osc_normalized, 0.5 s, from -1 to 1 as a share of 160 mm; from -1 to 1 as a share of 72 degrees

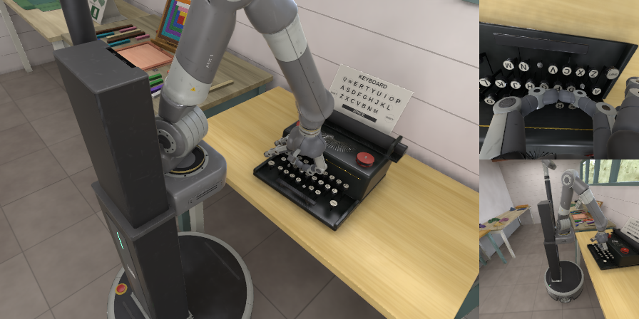R 403 -175 74, 17 6 -98, -14 99 3, 0, tips 0 -13 158, 30 121 160, 0 8 160, -30 121 160. Base. Camera -283 -576 784, 52 53 -67, 74 -67 5

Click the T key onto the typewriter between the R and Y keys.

[0.040, 0.055, 0.140, 0.000, 0.000, 0.000, 0.70, 0.000, -0.096, 0.013, 0.000, 0.027, -0.021, 0.000, 0.114, 0.008, 0.000, 0.030, -0.028, 0.000, 0.000, 0.000]
